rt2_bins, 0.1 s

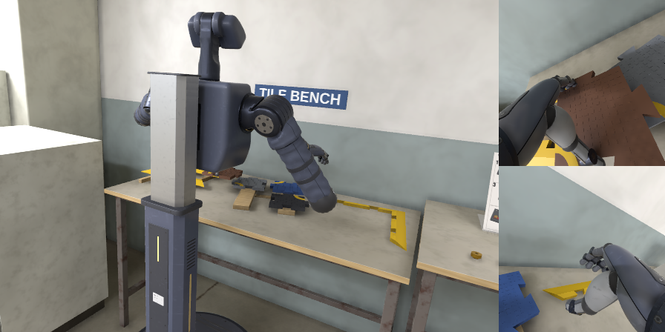R 575 -199 183, 50 2 -87, 76 -48 43, 70, tips 15 4 124, 21 89 125, 4 89 126, -12 89 121, -28 91 108. L 503 246 78, 3 -4 -100, -94 -35 -1, 96, tips 16 28 114, 21 -117 117, 4 -120 118, -12 -124 110, -28 -108 100. Base. Camera -860 -682 530, 85 48 -24, 50 -86 6

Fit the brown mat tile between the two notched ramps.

0 128 128 128 128 128 128 70 128 128 128 128 128 128 128 128 128 128 128 128 128 128 128 128 128 128 128 128 128 0 128 127 129 128 129 128 128 128 128 128 128 128 128 128 128 128 128 127
